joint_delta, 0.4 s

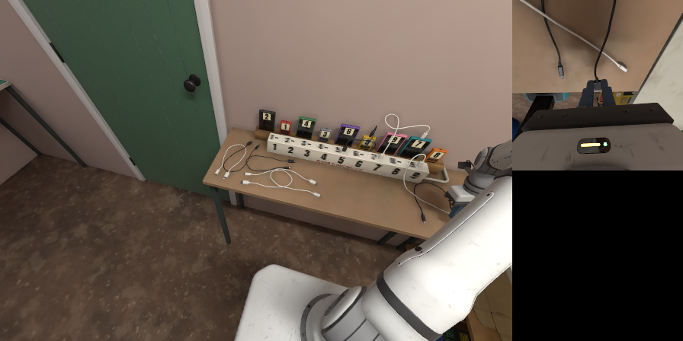R joints 34 42 96 -20 46 -33, 500 -363 61, -15 -19 -97, 24 -96 15, 14. Torso joints 480. Base. Camera -4 172 705, 59 19 -78, 30 -95 0

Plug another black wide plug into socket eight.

R466409630475298588494 B500500500
